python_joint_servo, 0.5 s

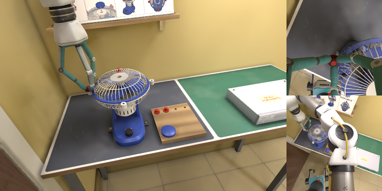R joints 85 16 -88 52 -96 87 -26, 669 -46 189, 0 -3 -100, -45 -89 3, 12, tips 0 -13 198, 10 6 199, -11 6 198. Torso joints 418. Base. Camera 182 63 454, 69 -45 -57, -59 -80 -8
arm.servo_j([1.477, 0.273, -1.542, 0.912, -1.678, 1.525, -0.461])
arm.gripper.move(0.012)
arm.move_thumb(0.000, -0.013, 0.198)
arm.move_index(0.010, 0.006, 0.199)
arm.move_middle(-0.011, 0.006, 0.198)
torso.move(0.418)
base.move(0.000, 0.000, 0.000)

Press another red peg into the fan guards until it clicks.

arm.servo_j([1.521, 0.365, -1.529, 1.044, -1.658, 1.563, -0.597])
arm.gripper.move(0.016)
arm.move_thumb(0.000, -0.015, 0.198)
arm.move_index(0.012, 0.008, 0.199)
arm.move_middle(-0.013, 0.006, 0.198)
